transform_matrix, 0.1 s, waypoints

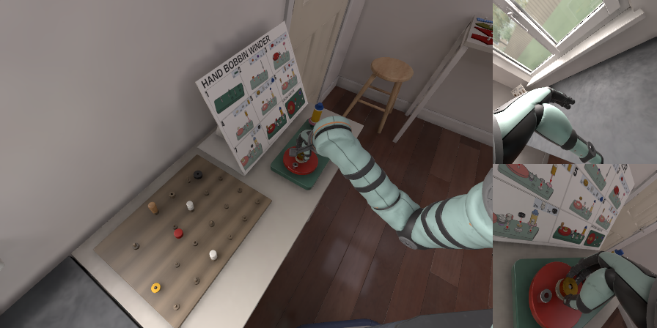R 187 -581 60, 1 0 -100, -6 -100 0, 20, tips 6 23 103, 22 55 105, 5 56 105. L 538 159 318, 0 0 -100, -100 0 0, 81, tips 13 10 103, 18 -89 104, 3 -90 105. Base. Camera 402 -136 612, -7 -60 -79, -100 8 3
right matrix: 0.998 -0.062 0.007 0.187 -0.062 -0.998 -0.002 -0.581 0.007 0.001 -1.000 0.060; gripper: 0.020; thumb: 0.006 0.023 0.103; index: 0.022 0.055 0.105; middle: 0.005 0.056 0.105
left matrix: 0.001 -1.000 -0.003 0.538 -1.000 -0.001 0.003 0.159 -0.003 0.003 -1.000 0.318; gripper: 0.081; thumb: 0.013 0.010 0.103; index: 0.018 -0.089 0.104; middle: 0.003 -0.090 0.105
base: 0.000 0.000 0.000

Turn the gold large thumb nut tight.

right matrix: 0.951 -0.308 -0.004 0.187 -0.308 -0.951 -0.003 -0.582 -0.003 0.004 -1.000 0.060; gripper: 0.005; thumb: 0.019 0.053 0.090; index: 0.018 0.042 0.100; middle: 0.004 0.043 0.099
left matrix: 0.001 -1.000 -0.002 0.537 -1.000 -0.001 0.001 0.159 -0.001 0.002 -1.000 0.318
